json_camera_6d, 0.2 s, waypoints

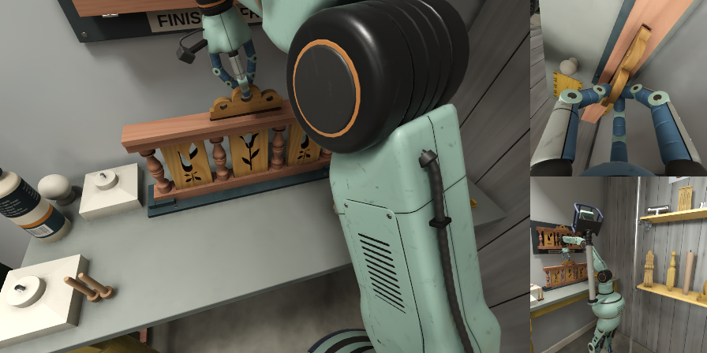R -46 -196 535, 22 58 78, -24 -75 62, 11, tips 0 -20 147, 10 5 145, -7 6 147. Base. Head -17 49. Camera 560, 0 -66 -75
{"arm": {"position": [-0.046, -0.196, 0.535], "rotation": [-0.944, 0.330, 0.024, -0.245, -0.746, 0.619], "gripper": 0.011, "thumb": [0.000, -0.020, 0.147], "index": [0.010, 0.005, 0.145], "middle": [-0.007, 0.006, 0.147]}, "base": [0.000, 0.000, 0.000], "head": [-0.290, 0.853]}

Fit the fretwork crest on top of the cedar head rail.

{"arm": {"position": [-0.047, -0.197, 0.537], "rotation": [-0.948, 0.317, 0.035, -0.220, -0.727, 0.650], "gripper": 0.000, "thumb": [0.000, -0.014, 0.144], "index": [0.010, 0.004, 0.144], "middle": [-0.003, -0.001, 0.144]}, "base": [0.000, 0.000, 0.000], "head": [-0.290, 0.853]}
